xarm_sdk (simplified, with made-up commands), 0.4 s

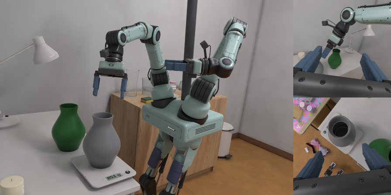R 479 148 269, 25 30 -92, 76 -65 0, 94. L 258 220 391, 81 -59 -3, -59 -81 1, 94. Camera 894 954 493, -58 -78 -24, -81 58 8
right.set_servo_cartesian([479.2, 148.3, 269.0, -179.8, -23.2, 49.6])
right.set_gripper_position(850)
left.set_servo_cartesian([258.5, 220.2, 390.9, 165.2, -88.2, -21.5])
left.set_gripper_position(850)

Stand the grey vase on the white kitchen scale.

right.set_servo_cartesian([450.2, 114.4, 278.2, -179.9, -22.6, 49.7])
left.set_servo_cartesian([258.6, 220.3, 390.9, 165.8, -88.2, -22.0])
